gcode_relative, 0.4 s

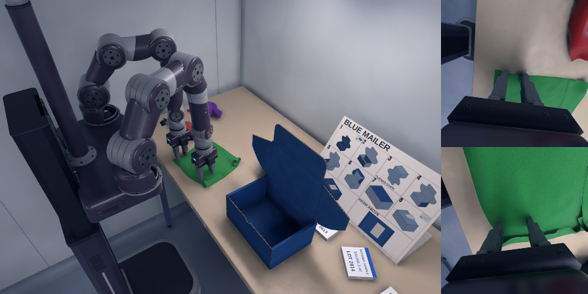R 347 -50 18, 0 0 -100, 98 18 0, 50. L 315 109 16, -1 0 -100, 99 11 -1, 30. Base. Camera -64 -870 951, 38 65 -66, 85 -53 -3

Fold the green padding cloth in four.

T2 G91 G1 X1.1 Y0.1 Z0.2 A0.0 B0.0 C0.0 S47.7
